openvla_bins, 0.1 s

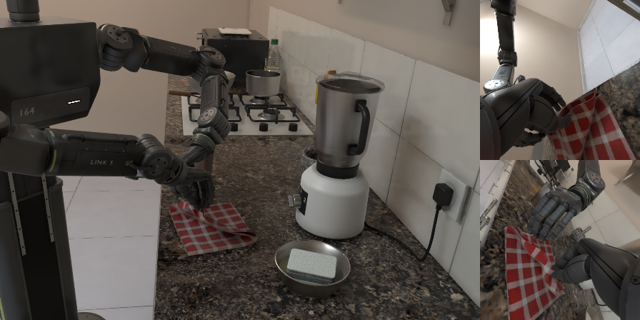R -94 100 974, 26 87 41, 45 -49 75, 0, tips 12 34 105, 18 44 106, 4 40 105, -11 38 102, -23 40 91. L -136 80 1050, 8 99 -14, 77 2 63, 18, tips 13 -24 104, 18 -55 105, 4 -55 105, -10 -55 102, -24 -57 92. Camera 569, 5 -92 -40

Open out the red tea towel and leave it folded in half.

128 128 128 128 128 128 1 128 128 128 128 128 128 128 128 128 128 128 128 128 128 128 128 129 129 128 120 131 59 128 128 128 128 128 128 128 128 128 128 128 128 128 128 128
